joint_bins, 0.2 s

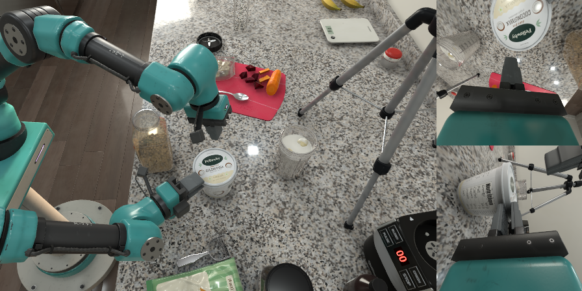R joints 2 45 88 110 44 -59, 764 -80 108, 70 70 -9, 7 6 100, 11. L joints -24 55 50 -21 69 103, 809 19 193, 25 -8 -96, -93 25 -26, 0. Camera 841 -437 782, -3 57 -82, 100 6 0

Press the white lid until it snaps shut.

127 129 126 128 127 129 1 128 128 128 128 128 128 0
